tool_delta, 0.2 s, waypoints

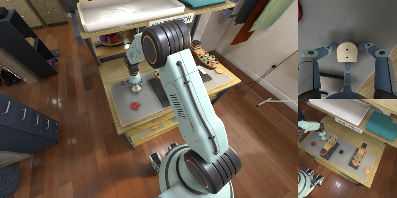R -97 636 509, 0 100 0, -19 0 98, 65, tips 0 -41 147, 35 21 147, -35 20 147. Base. Camera 661, 0 84 54, 100 0 0

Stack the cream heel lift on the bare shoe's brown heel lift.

R500500502500500500501t500501500i500500500m500500500 B500500500
